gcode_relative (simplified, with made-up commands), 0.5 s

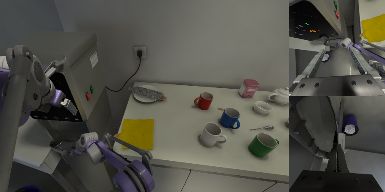R 444 484 37, 4 66 -75, -100 -2 -6, 2. L 370 328 505, 45 22 -86, -1 -97 -25, 80. Camera 42 8 854, 77 7 -64, 9 -100 0

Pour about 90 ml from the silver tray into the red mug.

T1 G91 G1 X-39.7 Y-2.8 Z8.8 A0.0 B0.0 C0.0 S0.0
